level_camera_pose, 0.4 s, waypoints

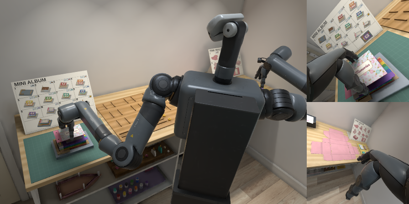R 653 509 1123, 0 100 0, 22 0 98, 96, tips 17 -13 122, 29 106 123, 6 107 125, -18 107 121. L -390 754 876, -5 100 -1, 54 2 -84, 93, tips 16 9 123, 28 -100 124, 6 -101 125, -14 -42 57. Base. Camera 847, 4 52 85, 100 -7 0
R663627531500600500522500598096t500500500i500500500m500500500r500500500 L402688469495600499554502416093t500500500i500500500m500500500r500500500 B500500500

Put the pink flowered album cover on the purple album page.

L404691468495600499554502416078t500492502i500505501m500502500
